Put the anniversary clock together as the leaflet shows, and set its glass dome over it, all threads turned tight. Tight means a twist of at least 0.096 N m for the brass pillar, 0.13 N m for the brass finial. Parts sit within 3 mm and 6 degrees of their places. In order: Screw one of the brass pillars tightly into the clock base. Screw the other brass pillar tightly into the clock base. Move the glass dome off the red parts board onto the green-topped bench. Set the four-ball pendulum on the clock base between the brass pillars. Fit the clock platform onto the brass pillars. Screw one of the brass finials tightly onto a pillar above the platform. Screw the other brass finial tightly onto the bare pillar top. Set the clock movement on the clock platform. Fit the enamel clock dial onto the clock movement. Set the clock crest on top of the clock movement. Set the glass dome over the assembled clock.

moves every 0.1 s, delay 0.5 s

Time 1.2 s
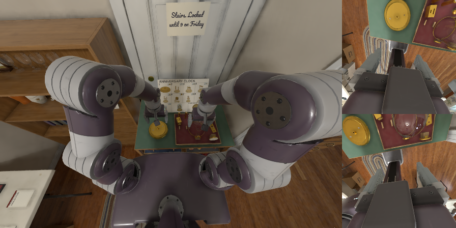C559 R536640319499600500600501504094e540533268 L479648328499600499600501504094e458538282

hold
hold
hold
R496505504500500500497 L491501495500500500492
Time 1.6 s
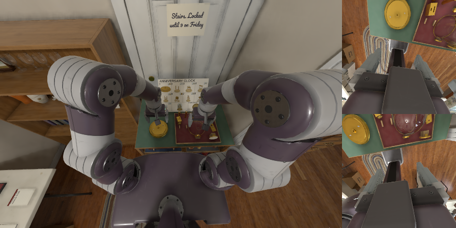C558 R537640321499600500600501504094e540533272 L480648330499600500600501504094e458538287

R493512513500500500491 L482501493500500500477
R489520523 L472501490
R486526531500500500492 L464502487500500500484
R484530537 L459502485
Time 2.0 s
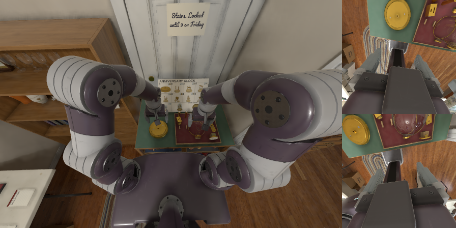C558 R537640320499600500600501504094e540533271 L480648329499600500600501504094e459538286

R483533540501500500492 L459501484500500500483
R483534542 L459501483
R483535542502500500493 L459501483500500501484
R483535542 L458501483
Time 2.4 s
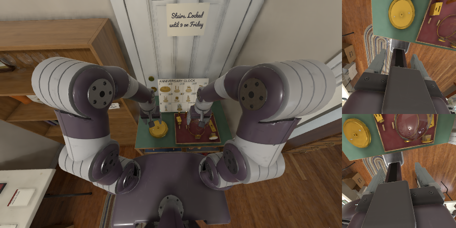C558 R533647329499600499600501504077e537537285 L469648325499600500600501504055e454536282

R483535542501501500492 L458501484500499501487
R483535543 L459501484
R483535543502500500492 L461502485499500501492
R484536542 L468502488
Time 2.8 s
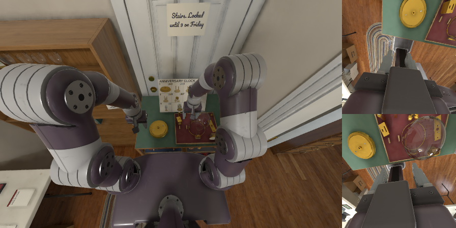C558 R527661347500600499600500504062e532548306 L453648319500600501600500504022e448535276

R485538538 L477501491
R488540529 L487501495
R492540518
R496531509 L497501498500500500500
